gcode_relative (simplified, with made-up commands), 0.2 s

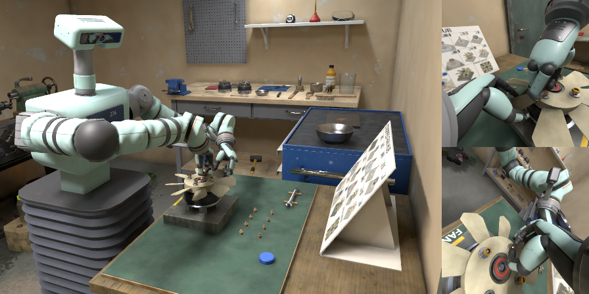R 434 35 137, 1 -2 -100, 5 100 -2, 5, tips 15 27 90, 15 52 92, 5 37 53. L 463 75 120, -26 -59 -76, -92 40 0, 20, tips 13 -16 105, 12 -61 106, 5 -36 62. Base. Camera 885 -912 583, -37 87 -32, 93 37 -4

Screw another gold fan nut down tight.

T1 G91 G1 X0.8 Y0.4 Z-0.4 A-0.1 B0.2 C23.3 S5.1
T1 M100 (index) 0.0 0.9 0.1
T1 M100 (middle) 0.0 -1.0 4.1
T2 G91 G1 X0.0 Y0.0 Z0.0 A0.0 B0.0 C0.0 S17.4
